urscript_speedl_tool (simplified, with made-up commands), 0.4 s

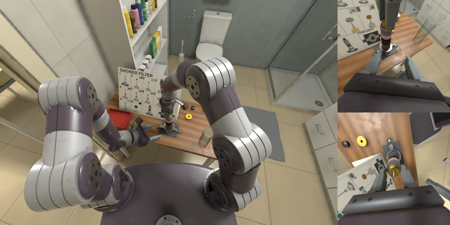R 2 629 414, 0 100 0, -37 0 -93, 41. L -74 643 310, 63 61 47, 59 1 -81, 64. Base. Head 0 56. Camera 820, 0 83 56, 100 0 0

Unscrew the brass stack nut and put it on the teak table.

right: speedl(in_tool([0.002, 0.001, -0.001, 0.01, 0.00, 2.24]), a=5)
right: rq_move(144)
left: speedl(in_tool([0.000, 0.000, 0.000, 0.00, 0.00, 0.00]), a=5)
left: rq_move(81)
set_base([0.000, 0.000, 0.000])
set_head([0.00, 0.00])
